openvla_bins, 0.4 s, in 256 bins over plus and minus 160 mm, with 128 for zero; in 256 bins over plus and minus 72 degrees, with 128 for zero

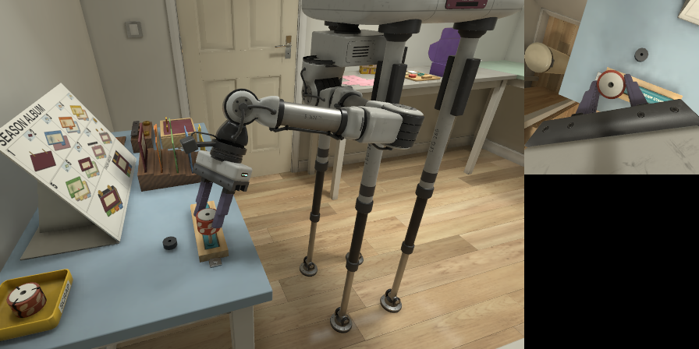R -107 84 607, -29 95 13, -76 -32 56, 45. Base. Camera 460, -1 -87 -49

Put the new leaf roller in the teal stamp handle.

128 135 132 128 128 128 81 128 128 128
